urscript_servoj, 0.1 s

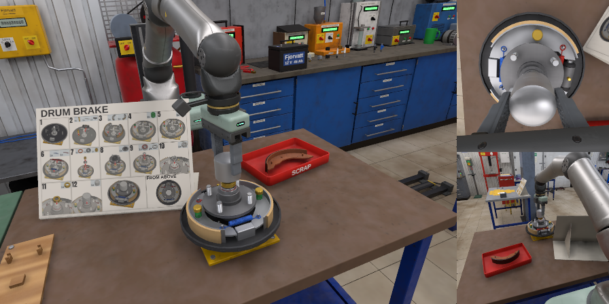R joints 2 51 7 59 -6 70 82, 709 20 185, -1 0 -100, -98 -21 1, 56. Torso joints 587. Camera 1232 -169 487, -84 31 -44, 37 93 -6
servoj([0.0303, 0.8927, 0.1218, 1.0306, -0.0969, 1.2291, 1.4362])
rq_move(126)
set_torso([0.587])

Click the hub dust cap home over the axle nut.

servoj([0.0299, 0.9165, 0.1163, 1.0470, -0.0978, 1.1831, 1.4353])
rq_move(149)
